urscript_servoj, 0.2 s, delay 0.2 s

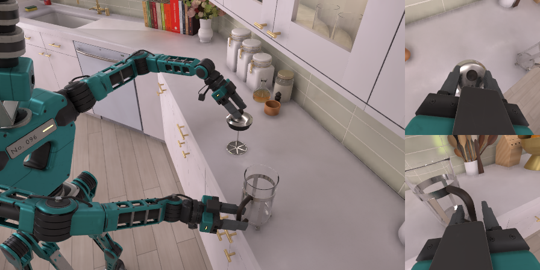R joints 84 -10 -119 47 -2 -31 118, 695 146 95, 88 43 -21, 44 -90 0, 42. L joints 110 85 -104 88 86 -52 8, 536 536 193, 71 3 -71, 5 -100 0, 56. Torso joints 241. Camera 819 -361 814, -35 70 -62, 90 44 0
servoj([1.4696, -0.1802, -2.0824, 0.8205, -0.0407, -0.5327, 2.0514]) # right
rq_move(140) # right
servoj([1.9243, 1.4776, -1.8121, 1.5386, 1.5028, -0.9028, 0.1398]) # left
rq_move(103) # left
set_torso([0.241])

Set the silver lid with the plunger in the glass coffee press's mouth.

servoj([1.4708, -0.1788, -2.0818, 0.8237, -0.0395, -0.5339, 2.0501]) # right
rq_move(253) # right
servoj([1.9237, 1.4774, -1.8107, 1.5399, 1.5013, -0.9032, 0.1420]) # left
rq_move(221) # left
